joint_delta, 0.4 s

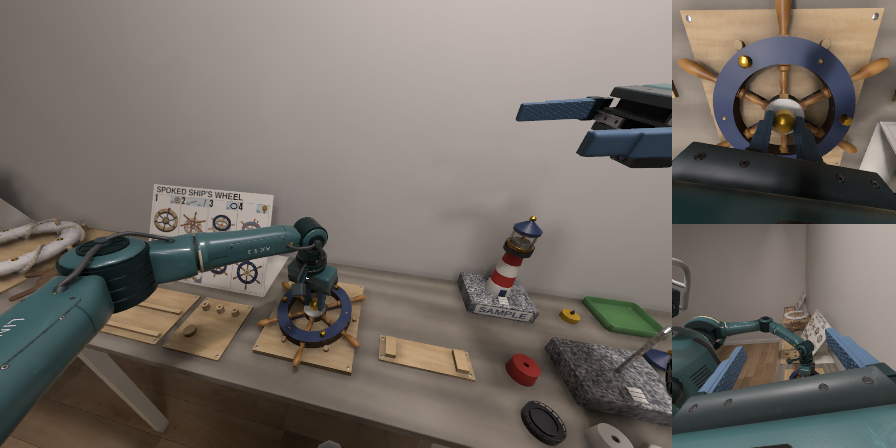R joints 50 47 13 107 -54 86 -25, 373 -246 486, 19 98 -7, 97 -18 13, 110. L joints 84 15 -96 75 -94 81 -147, 514 43 48, 0 0 -100, 46 89 0, 28. Torso joints 372. Base. Camera 119 -2 516, 86 -2 -51, -2 -100 0

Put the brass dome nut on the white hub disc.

L500502500500503498388472 B500500500
